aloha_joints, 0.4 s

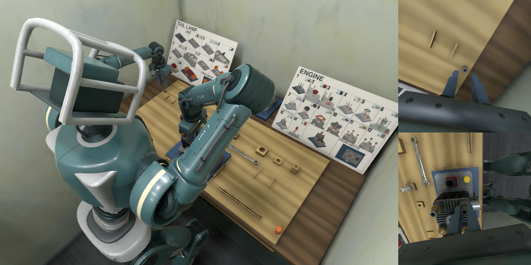R joints 138 13 -128 125 -56 50 164, 314 -52 200, 0 1 -100, -99 -14 0, 12. L joints 76 49 -84 60 -96 82 -154, 557 411 72, 0 0 -100, -26 97 0, 28. Torso joints 359. Base. Camera -92 -494 947, 45 46 -77, 66 -75 -7
[1.334, 0.854, -1.469, 1.052, -1.668, 1.429, -2.683, 0.25, 2.406, 0.234, -2.242, 2.176, -0.972, 0.864, 2.856, 0.11, 0.359, 0.000, 0.000, 0.000]

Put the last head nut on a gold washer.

[1.334, 0.854, -1.469, 1.053, -1.668, 1.429, -2.683, 0.25, 2.328, 0.298, -2.166, 2.179, -1.067, 0.947, 2.409, 0.24, 0.359, 0.000, 0.000, 0.000]
